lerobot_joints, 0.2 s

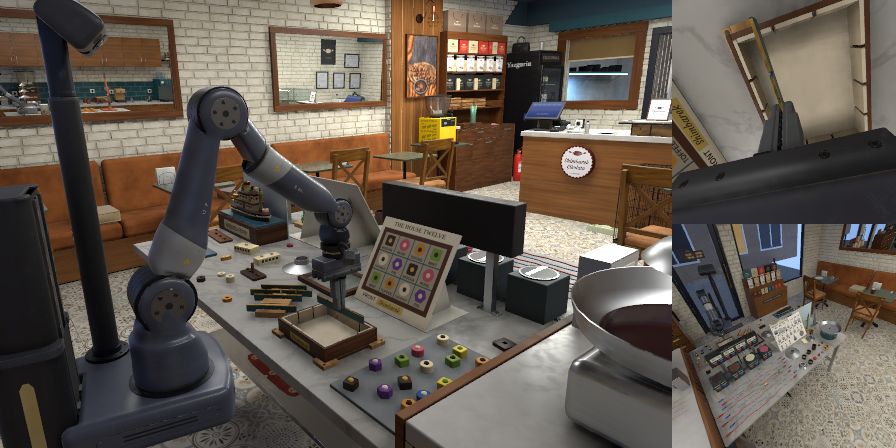R joints -6 28 100 -3 52 86, 450 35 84, 1 -4 -100, -98 -21 0, 2. Torso joints 445. Base. Camera 19 -913 561, 40 88 -26, 91 -42 -3
{"j1.pos": -6.4, "j2.pos": 27.6, "j3.pos": 100.2, "j4.pos": -3.1, "j5.pos": 51.8, "j6.pos": 86.1, "grip.pos": 2, "t1.pos": 445.0, "forward.pos": 0.0, "left.pos": 0.0, "turn_left.pos": 0.0}

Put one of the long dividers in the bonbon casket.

{"j1.pos": -6.8, "j2.pos": 27.4, "j3.pos": 101.3, "j4.pos": -3.1, "j5.pos": 50.8, "j6.pos": 86.5, "grip.pos": 3, "t1.pos": 445.0, "forward.pos": 0.1, "left.pos": -0.2, "turn_left.pos": 0.0}
